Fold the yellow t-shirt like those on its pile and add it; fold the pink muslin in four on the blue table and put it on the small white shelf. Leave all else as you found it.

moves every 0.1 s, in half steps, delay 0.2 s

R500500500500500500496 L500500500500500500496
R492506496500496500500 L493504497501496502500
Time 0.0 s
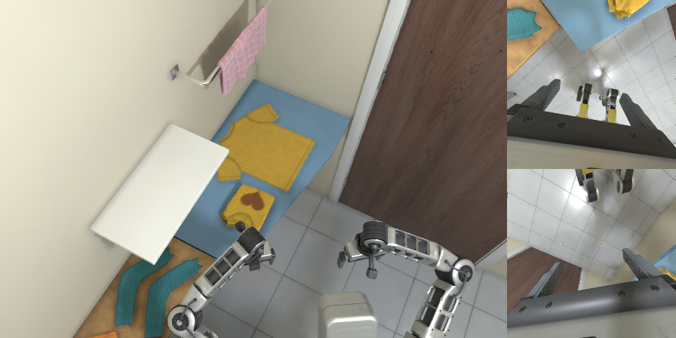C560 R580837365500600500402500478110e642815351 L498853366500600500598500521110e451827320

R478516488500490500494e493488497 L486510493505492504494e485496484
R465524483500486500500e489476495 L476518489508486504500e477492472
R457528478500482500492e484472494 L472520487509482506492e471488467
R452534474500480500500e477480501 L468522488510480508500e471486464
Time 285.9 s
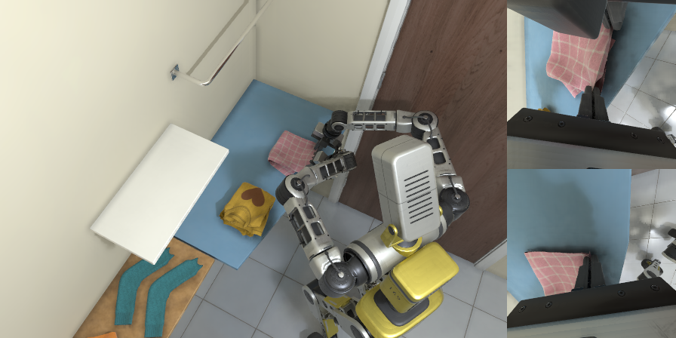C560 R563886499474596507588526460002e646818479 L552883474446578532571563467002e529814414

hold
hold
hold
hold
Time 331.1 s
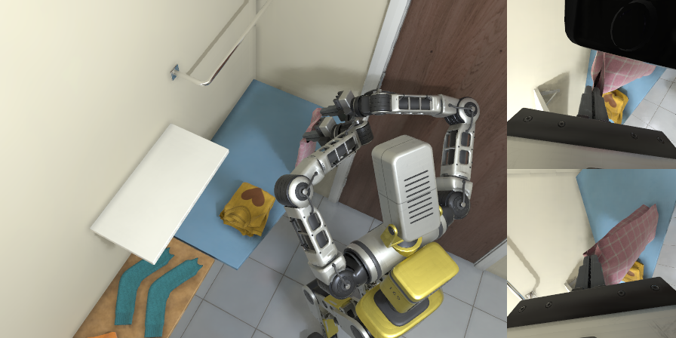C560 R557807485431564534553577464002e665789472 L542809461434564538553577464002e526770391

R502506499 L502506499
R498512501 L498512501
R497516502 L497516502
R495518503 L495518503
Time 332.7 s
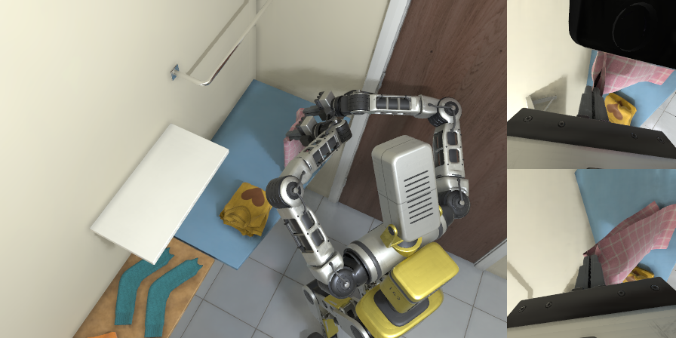C560 R543819494431564533553576464002e653794475 L528821471434564538554576464002e520777393

R468530524 L468530524
R467530522 L467530522
R467528522 L468530521
R468528521 L468530521
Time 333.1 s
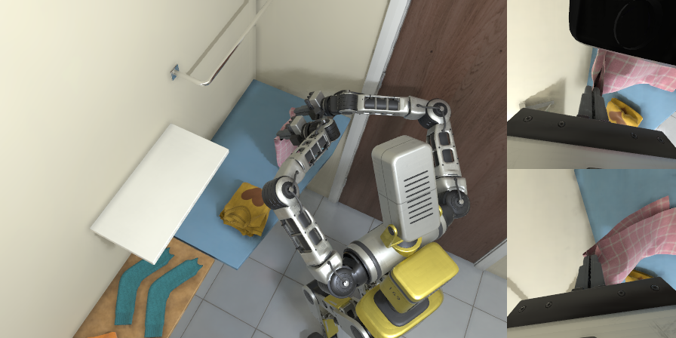C560 R536825499431564533553577464002e646797475 L520827476434564538554576464002e518781395

R470530520 L470530520
R472530519 L472530519e498514508
R474530519 L472528519
R476530518 L476528518
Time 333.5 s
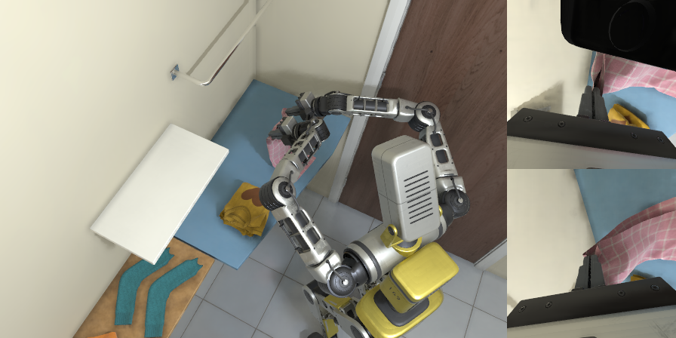C560 R529832504431564533553576464002e639801476 L514834480434564538554576464002e516786397

R477530515 L478530514
R480528513 L480530513
R482528512e481510496 L482528512
R483528511 L485528510
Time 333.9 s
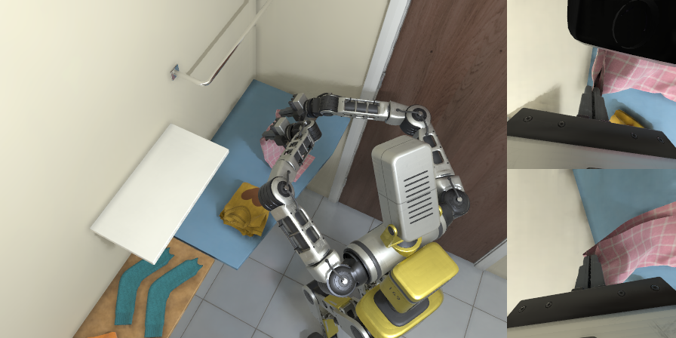C560 R524838507431564533553577464002e633805475 L508840484434564538553576464002e515790398

R485526510 L487528509
R488526508 L487526509
R488524508 L489526509
R490524507 L491524508
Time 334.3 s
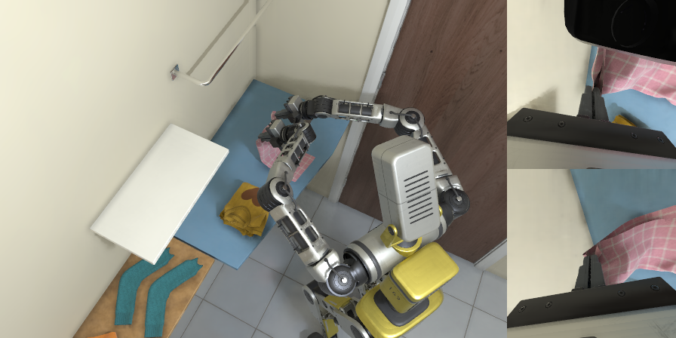C560 R521843509431564533553577464002e629808474 L505845486434564538553577464002e515794400

R492522505 L492522505
R495514503 L495512503
L498504501
hold
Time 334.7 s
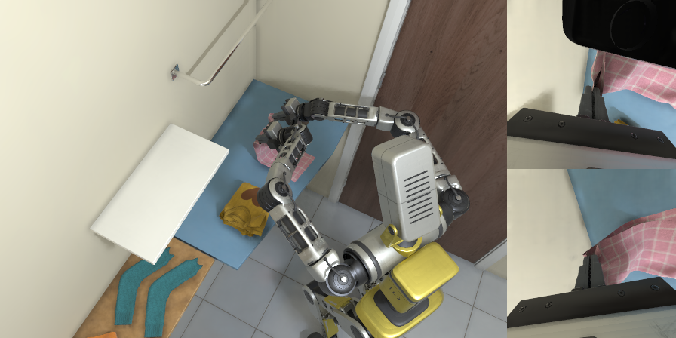C560 R518848511431564533553577464002e626811474 L503850488434564538553577464002e514797401

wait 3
R500490500 L500490500
R498482501 L498482501
R498474501 L498474501
R498472501 L498470501
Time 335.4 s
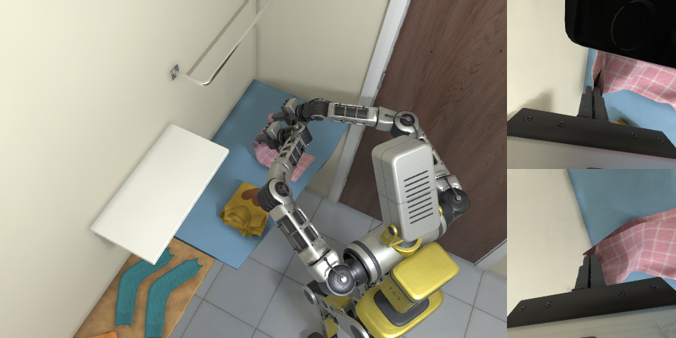C560 R518848511431564533553577464002e626811474 L503850488434564538553577464002e514797401

R498468501 L498466501
R498464501 L498466501e508480497
R500462500 L500464500
R502462499 L502460499
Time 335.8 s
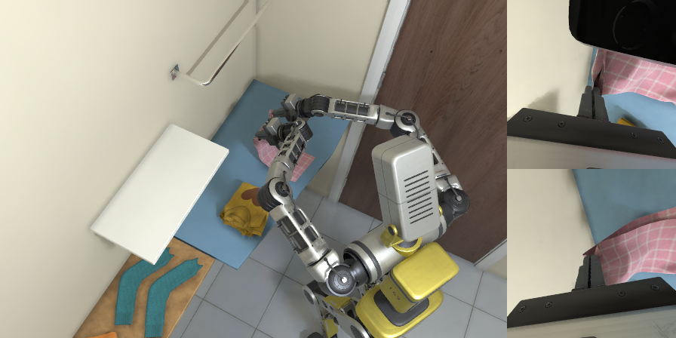C560 R518842511431564534553577464002e626809473 L502844488434564538553577464002e515795400

R502460496e502476496 L502460496
R506460494e505474497 L505460497
R510462493e509478499 L510462493
R513464494 L512464492
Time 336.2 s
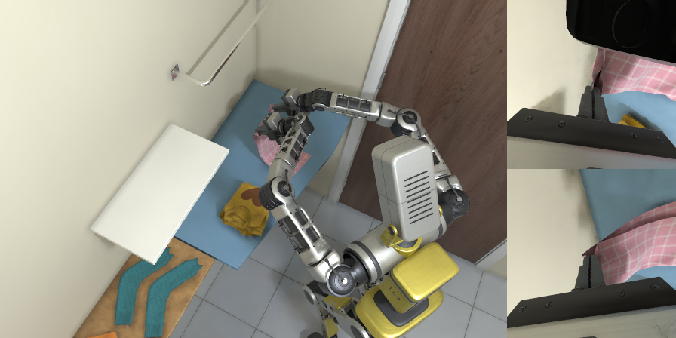C560 R518835511431564534553577464002e625805473 L503837488434564538553577464002e516791399

R513466491 L513466491
R515470490 L515470490
R517476489 L517474489
R517478489 L518480488
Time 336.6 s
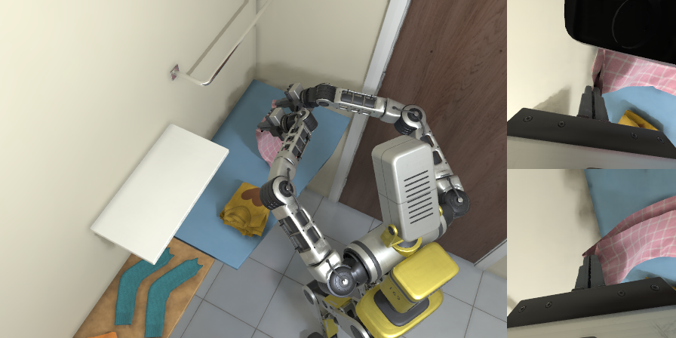C560 R521826509431564534553577464002e628801473 L505828486434564538553577464002e516787398

R517482489 L517482489
R515486490 L515486490
R510492493 L508492495500498500500
hold
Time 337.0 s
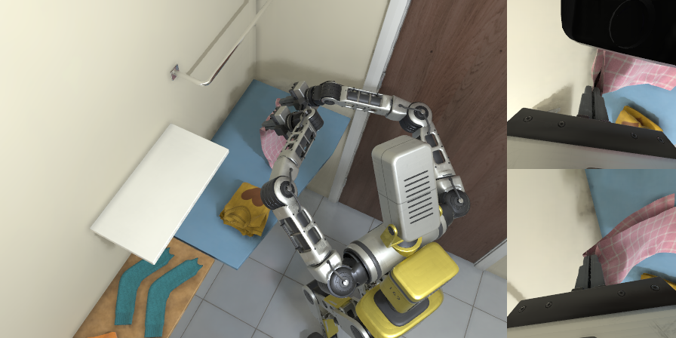C560 R524822507431564534553577464002e632798473 L509823484434564539553577464002e517784396

hold
L500500500
hold
hold
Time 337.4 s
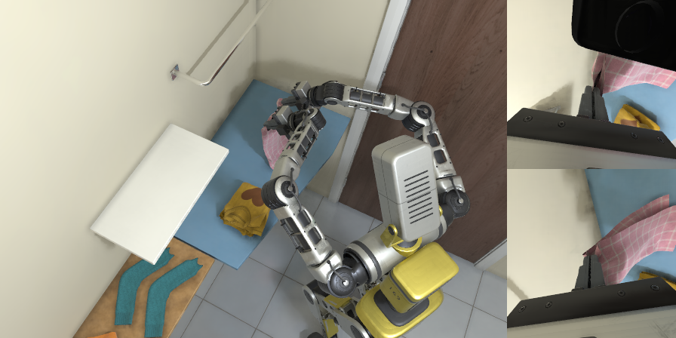C560 R525820506431564534553577464002e633798473 L510822483433564538554577465002e517783396

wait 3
R503488498 L503490498
R507478496499500498500 L507480496
R510472493 L510472493499500498500
R510472493499500498500 L512472492
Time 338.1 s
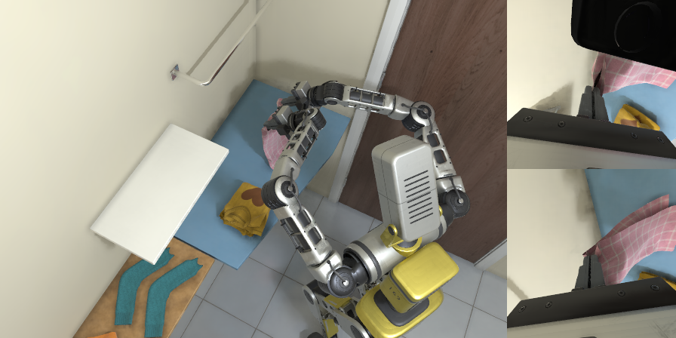C560 R526820506431564533553577464002e633797473 L510822483433564538554577465002e518783396

R513472491498500497500 L513472491498500497500
R517472489e511478495 L517472489
R520476487498500497500 L518474488498500497500
R522478486498500497500 L522478486e510482493
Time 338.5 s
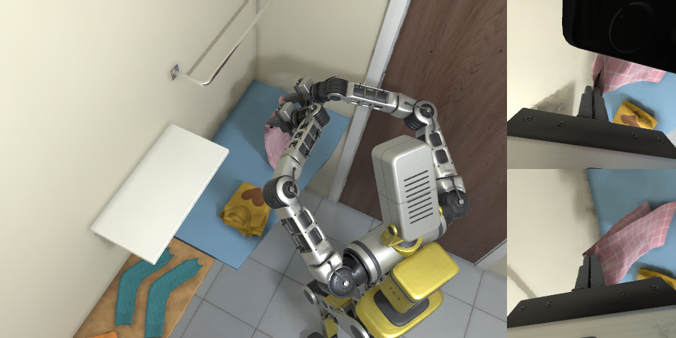C560 R527815505432565533554576463002e634794473 L512817482434565538554576464002e519781395

R527480482497498495500 L527480482496500498500e511480491
R532480479497498495500 L532482479495500496500e509484492
R537484476497500495500 L537484476496500493500e507486493
R539486472496500493500 L539488472496500493500
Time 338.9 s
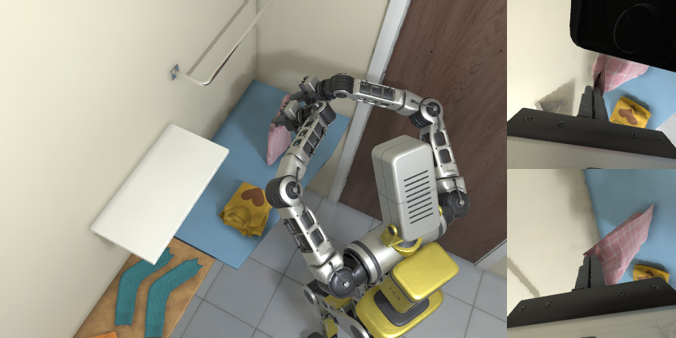C560 R533809501433568531557573462002e638791472 L517811478436568536556574462002e520777394

R543492471496500493500 L542492470496500493500
R545496470496500493500 L545496470496500493500
R548500468495500492500 L548498468496500493500
R552500466493500490500 L552500466495500492500
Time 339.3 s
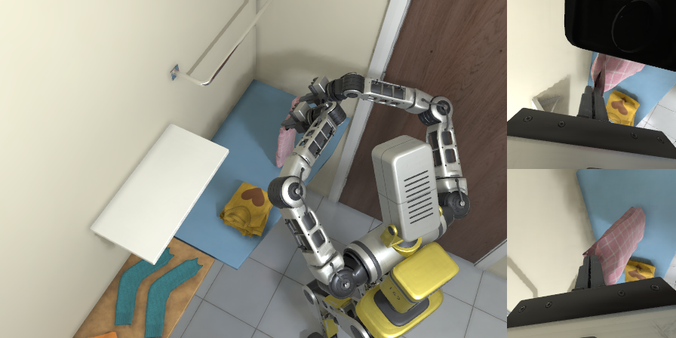C560 R540806496436571530559570461002e645788472 L524808473439571535559570460002e522774392

R554500465493500490500e540488495 L554500465493498490500e511486495
R554500462495500492500 L555500464493500490500e514486496
R554500462493500490500 L555500464495500492500e512488497
R554500465493500490500 L552500463495500492500e513490498
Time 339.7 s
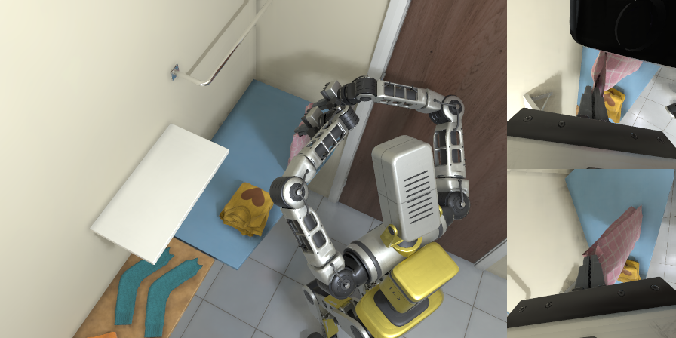C560 R552806488441576527564564458002e653787472 L537808465443576531564565458002e523772391

R552502466493500490500 L552502466493500490500e521478491
R552504466493500490500 L552504466492500491500e524476489
R552506466493500490500 L552506466492500491500e518484495
R549510465493500490500 L550508467493500490500e512494500
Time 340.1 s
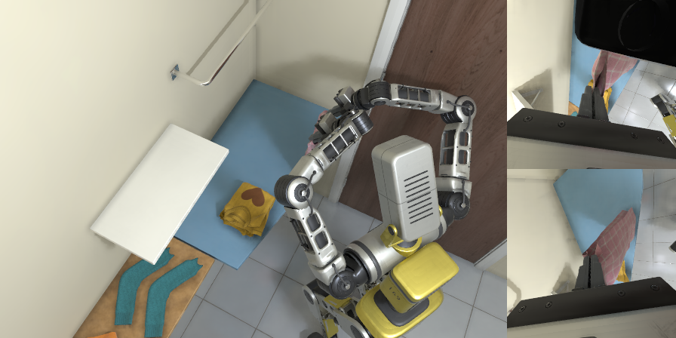C560 R564806481446581524568558455002e661785470 L548808457449581528568559455002e527769390

R539512472495500492500 L540510474495500492500
R532512479496500493500 L531514477496500493500
R522516486497498495500 L520516487497500495500
R512518492497500495500 L513520491497500495500
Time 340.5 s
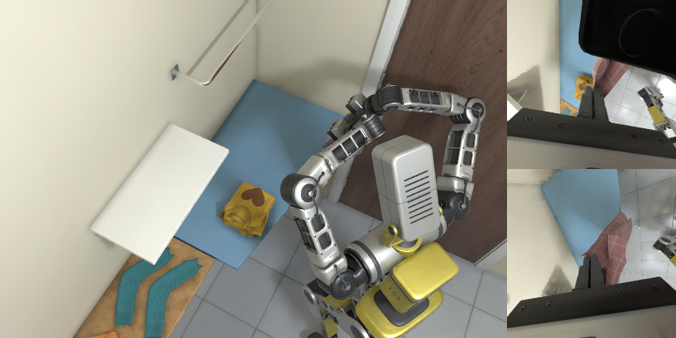C560 R574808474451585520571552453001e668786469 L558810451454585525571552453002e530766389

R507524496 L508524495
R505530497498500497500 L505528497498500497500
R505532497 L503532498
R503534498497500499500 L503534498499500498500
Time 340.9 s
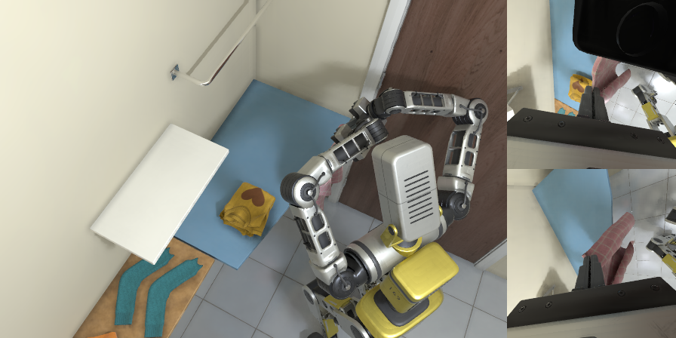C560 R577812472454587519573549452001e670787469 L562814448456587523572549452002e530767390

R503534498499500498500 L503534498499500498500
R503534498499500498500 L503532498
R502532499e506506501 L502532499499500498500e498506504
R502526499 L500528500
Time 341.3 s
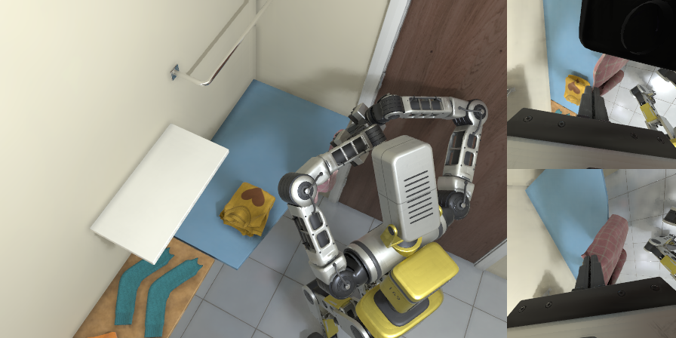C560 R578819471455588517573547451001e672790470 L562821448457588522573548451002e528770392

R500514500 L500516500
R500506500
hold
hold
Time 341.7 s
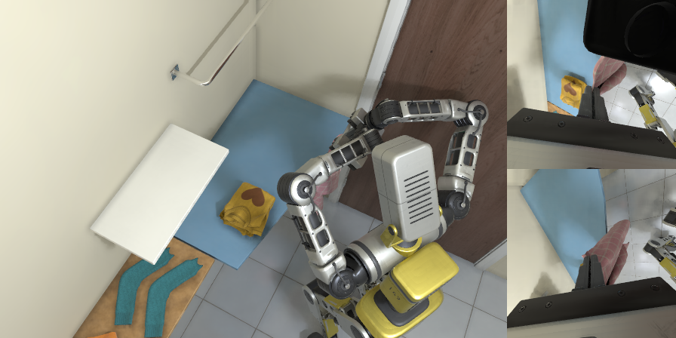C560 R578824471455588517573547451001e673792471 L563826448458588521573547451002e528771393

L500500500
hold
hold
hold
